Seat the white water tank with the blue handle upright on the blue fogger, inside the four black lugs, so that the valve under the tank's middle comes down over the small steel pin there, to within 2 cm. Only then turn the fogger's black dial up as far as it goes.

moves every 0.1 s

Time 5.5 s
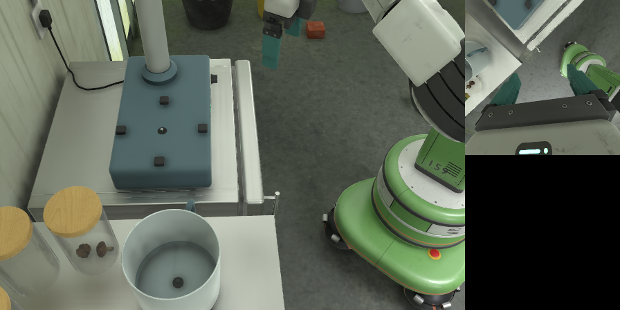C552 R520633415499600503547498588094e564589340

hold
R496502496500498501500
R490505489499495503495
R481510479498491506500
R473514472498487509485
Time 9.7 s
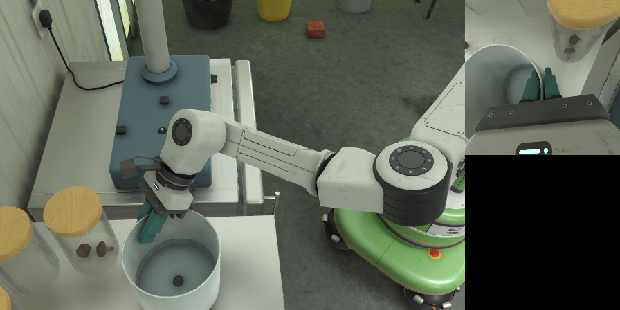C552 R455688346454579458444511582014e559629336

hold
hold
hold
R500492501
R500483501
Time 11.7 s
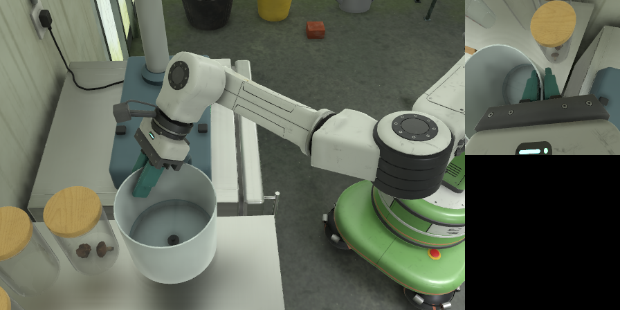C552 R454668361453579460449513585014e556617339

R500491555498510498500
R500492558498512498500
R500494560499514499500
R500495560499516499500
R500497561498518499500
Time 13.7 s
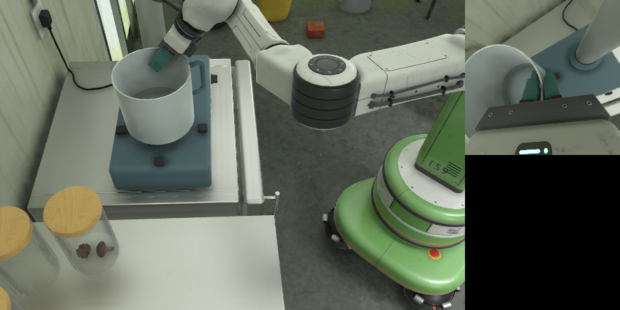C552 R452672449440580506525512596014e532621373

R501497500497500501500
hold
R501501500497500502500
R501508499498500502500
R502513498498500502500e500506497
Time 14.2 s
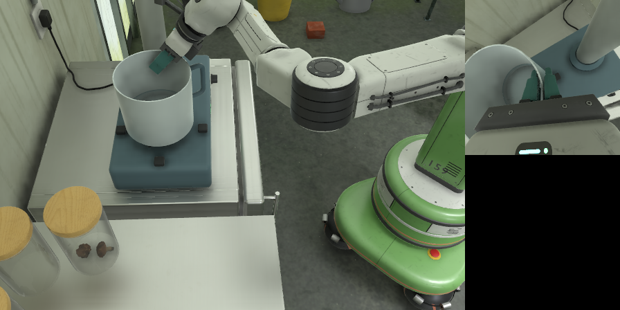C552 R452675449438578506525513596014e532622373

R502512498498499501500
R501509499
R501507501
R500505500500500500522
hold
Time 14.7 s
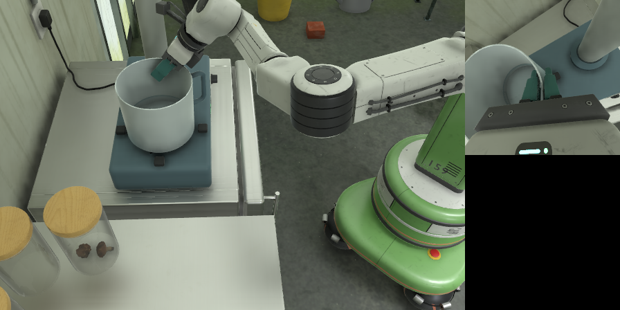C552 R452679449438578506524512596014e532625373

hold
hold
hold
hold
hold
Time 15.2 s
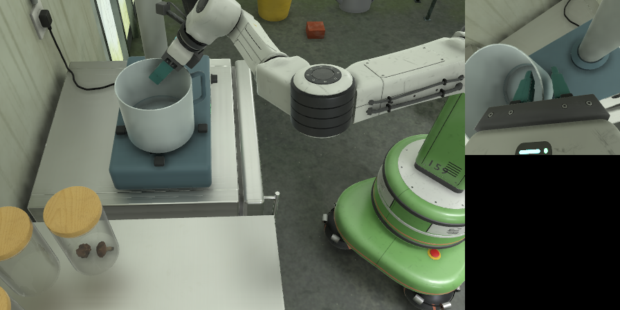C552 R452680449438578505524513596036e533625373

hold
hold
hold
R507492499
R516481499500500500507
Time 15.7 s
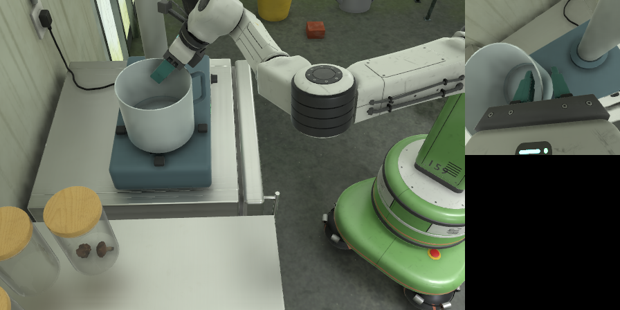C552 R454678449438578505524513596036e533625372

R525468498e506479486
R533462500501500500510e508472485
R542469509503498500500
R548482522506496499500
R546502536510494498500
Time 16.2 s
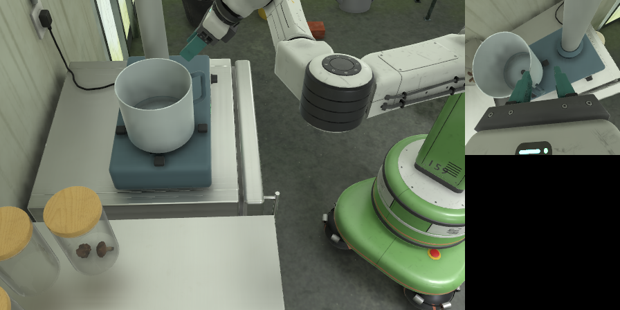C552 R474664455437578508521507598046e535616367

R542519543512493497500
R538531545512492497500
R537535543511492498500
R535540541511493498500e492536531
R532542539511493498500
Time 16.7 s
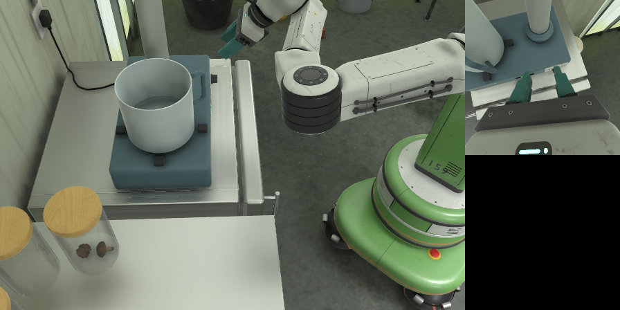C552 R493681477439578516507486599046e530632381

R526547536511493498500
R518552532511494498500
R505555524508495499500
R495554517505497499500e509535514
R489547510504498500500e508525508
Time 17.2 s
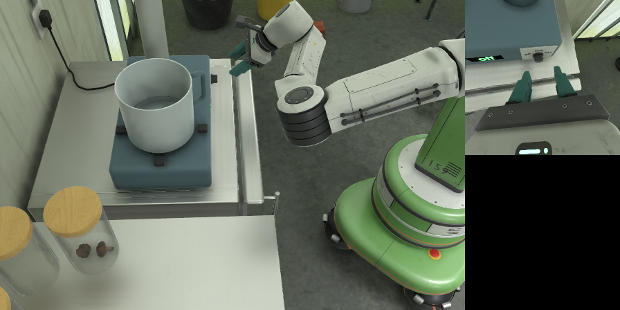C552 R497708490439577521498472596046e532655393

R488538505503499500500
R490526502502499500500
R492516501
R496508500
hold
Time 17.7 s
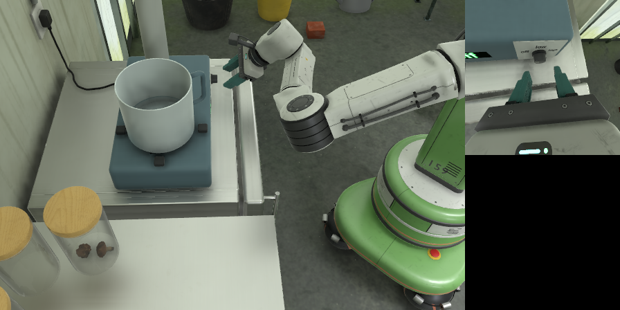C552 R493719491439576522496469595046e535662395

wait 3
R500499500
hold
R500499500
hold
R500499500
hold
hold
R495502501500500500497
R489504501500500500496
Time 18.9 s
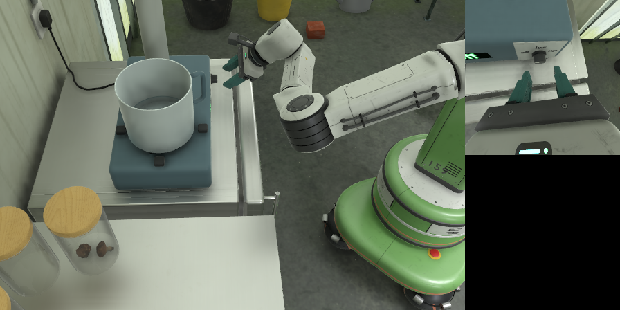C552 R493719492439576522496469595046e535662395

R486505501
R487504501
R489502501
R491501501
R494500500
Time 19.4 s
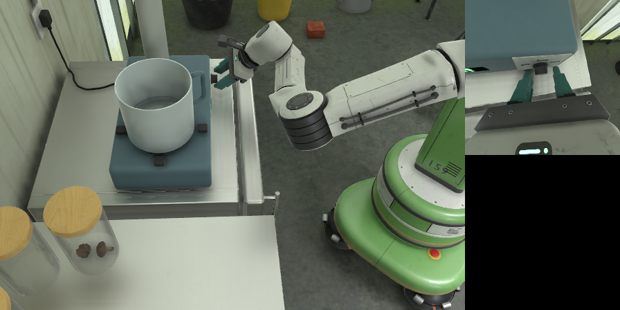C552 R486721492439576522496469595042e535662396

R498500500
Re499497500
R501500500500500500460
R500499500500500500460
R500500500500500500460
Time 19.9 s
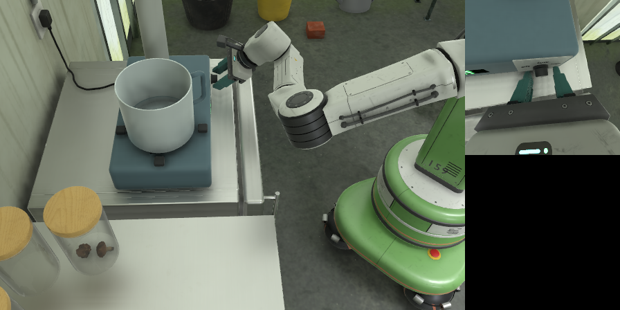C552 R486721492439576522496469595042e534661396

hold
R500500500500500500467
hold
hold
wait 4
R501499500491500500500
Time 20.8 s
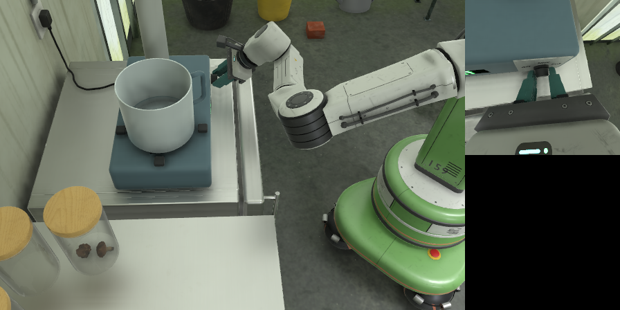C552 R486721492439576522496470595027e534661396

R501500500481500499500
R500500499475500499500
R500500499473500499500
R500500498472500499500
R500500498472500499500
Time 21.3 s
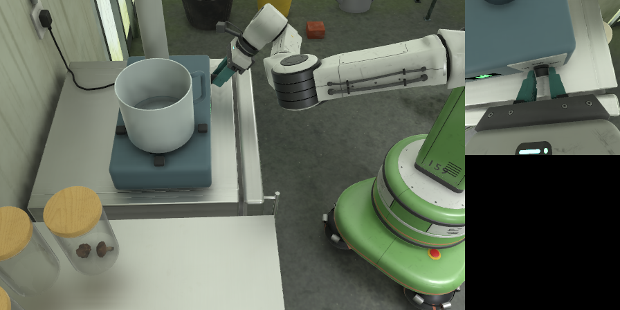C552 R486721491440579488496512599027e530652416

R500500498472500499500
R500500498472500499500
R500499498472500499500
R500499497472500499500
R500499497472500499500
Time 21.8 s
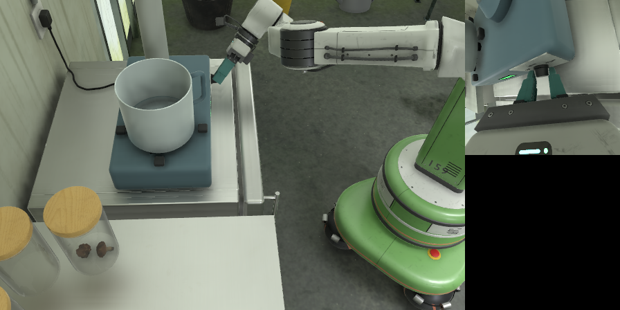C552 R486721490442565451497558581027e536649441

R500499497472500500500
R500499497476500500500
R500499498482500500512
R500499498490499500500
R500499498
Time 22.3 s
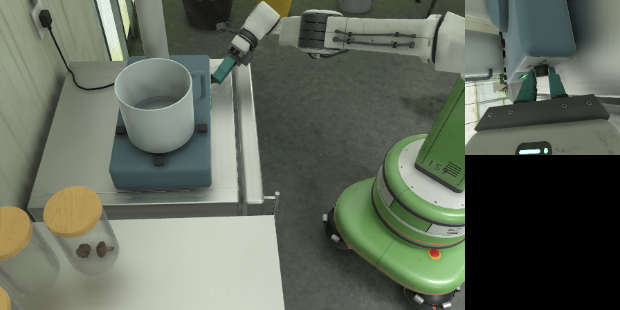C552 R486720490442544431498584555027e548655459

hold
hold
hold
R500500500502500500500
R500501500510500500500
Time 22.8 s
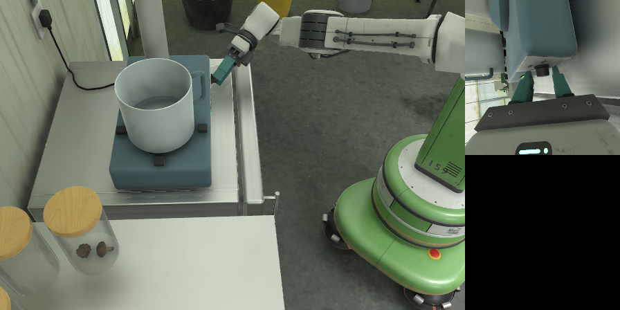C552 R486720489443544431498584555039e548655459

R500501501519500500500
R500501501528500501500
R500501502534500501500
R499501501537500501500
R499501502538500501500
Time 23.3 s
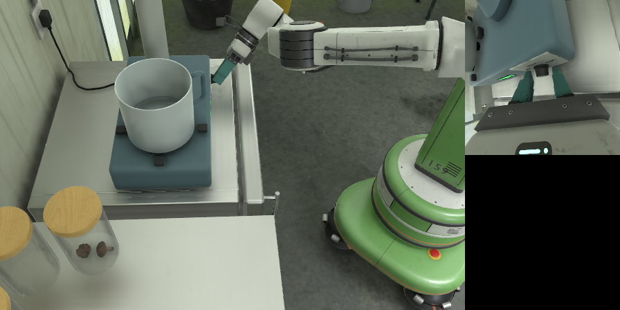C552 R486721490441571460497547588039e533649435

R500501502538500501500
R500501503537500501500
R500500503535500501500e501517441
R500500502531500501500
R500500501524500501500
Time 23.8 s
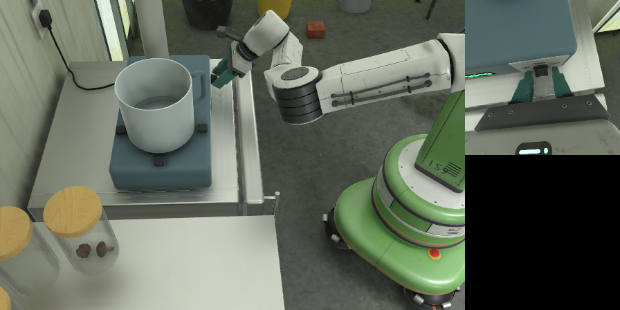C552 R486721491439579509496485599039e531655403

R500500501517500500461
R500500501510501500500
R500500501
hold
hold
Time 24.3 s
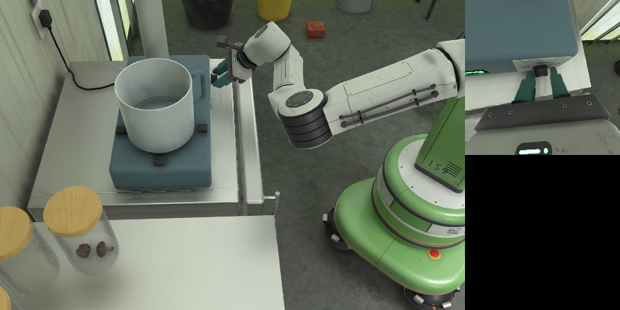C552 R486721492439576523496469595028e534660396

hold
R500499501498500500500
R500500500490500500500
R500500499481500500500
R500500499475500499500e489475542
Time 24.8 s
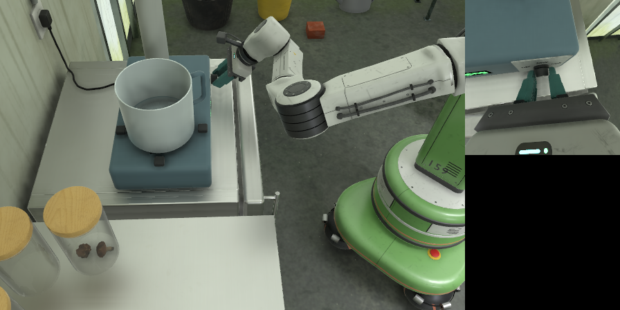C552 R486721491439579512496482598027e532657402

R500500499473500499500
R500500498472500499500
R500500498472500500500
R500500498472500500500
R500500498471500499500
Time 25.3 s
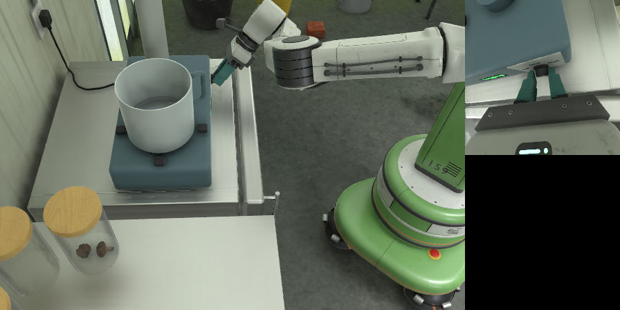C552 R486721491441576473497531595027e531648426

R500499497471500499500
R500499497472500499500
R500499497472500499500
R500499497473499499500
R500499497477499500500
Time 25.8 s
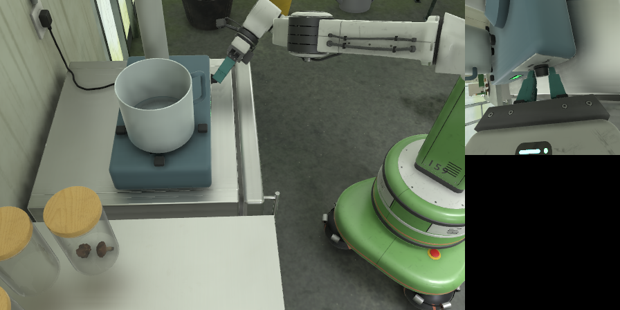C552 R486720490442554439498574567027e541651452

R500499498483499500512
R500499498490500500500
hold
hold
R500499500
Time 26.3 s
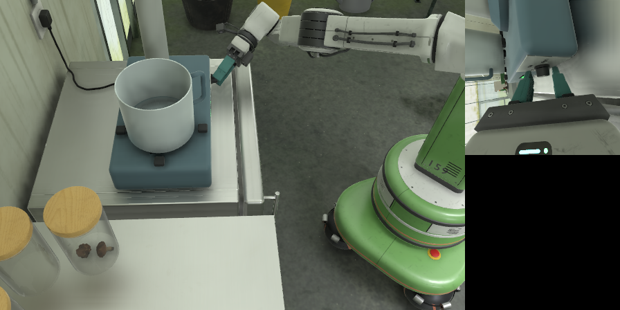C552 R486720489442544431498584554039e548655459

hold
hold
hold
R509498502500499500504
R519495504500499500510
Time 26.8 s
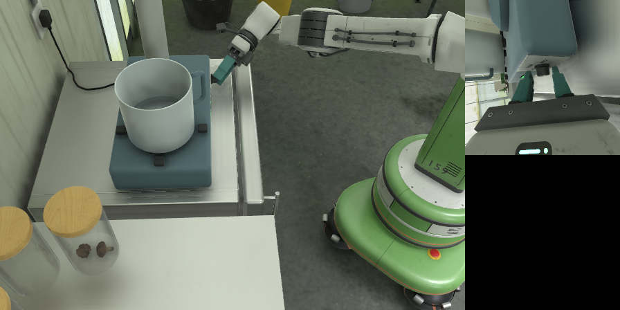C552 R487720489443544431498584554039e548654459

R528488506500500500500
R531482507500500500515
R530477508e493477500
R525476507e495470505
R519480505e498470508
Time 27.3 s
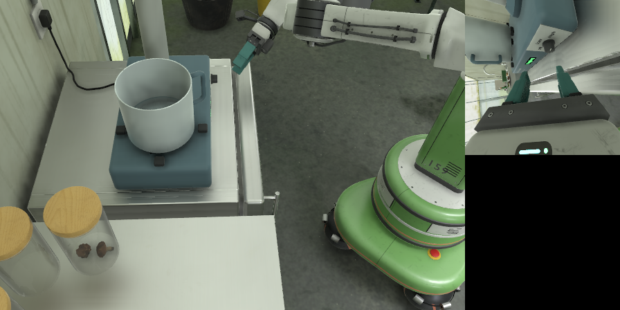C552 R501710493442544431498584555054e544644458

R514486504e501477509
R508492502e501487505
R503497501500500500503
hold
hold
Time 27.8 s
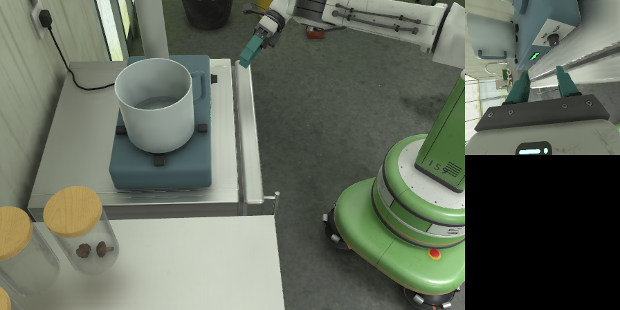C552 R505707494442543431498584554054e544638461

hold
hold
hold
hold
hold
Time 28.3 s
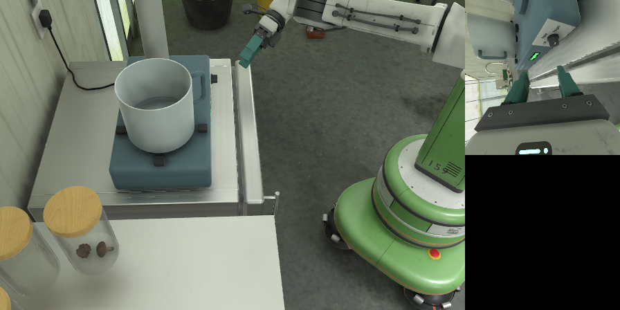C552 R505707494442543431498584554057e544638461

hold
hold
hold
hold
hold
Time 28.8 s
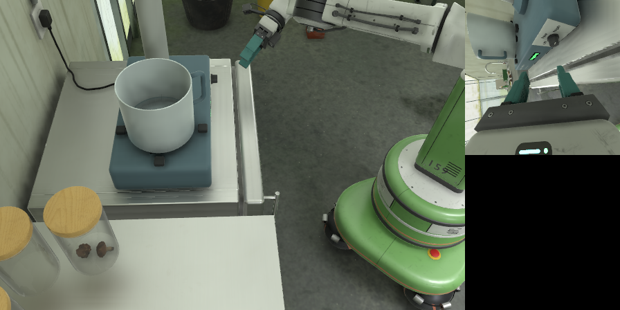C552 R505707494442543431498584554057e544638461

hold
hold
hold
hold
hold
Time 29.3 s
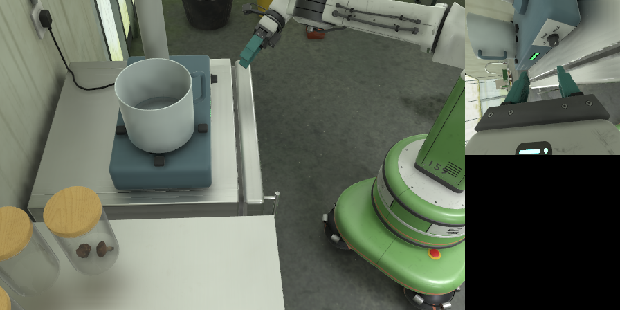C552 R505707494442543431498584554057e544638461

done
